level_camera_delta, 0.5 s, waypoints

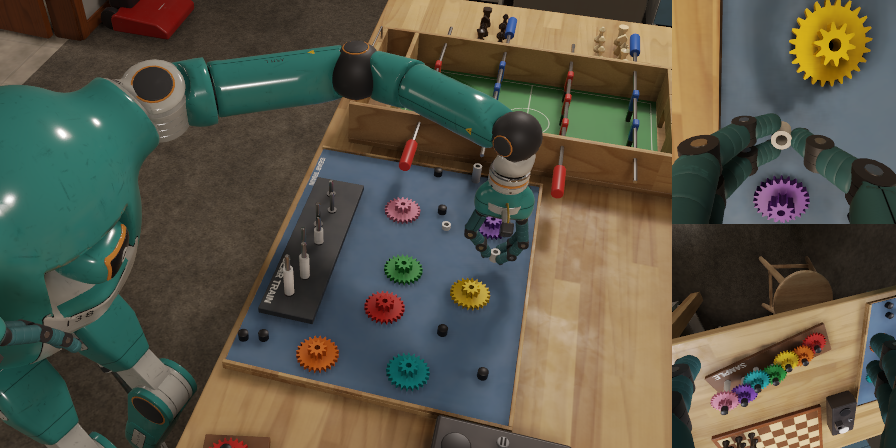R -331 701 455, 26 96 11, 36 -20 91, 126, tips 0 -75 146, 12 74 147, -12 74 147. L 263 900 868, 1 100 -1, -98 1 17, 6, tips 0 13 146, 12 -10 147, -12 -10 147. Base. Camera 952, 0 70 72, 100 0 0

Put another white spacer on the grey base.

R500500500 L318454554500507501494t500497499i500503499m500502499 B500500500
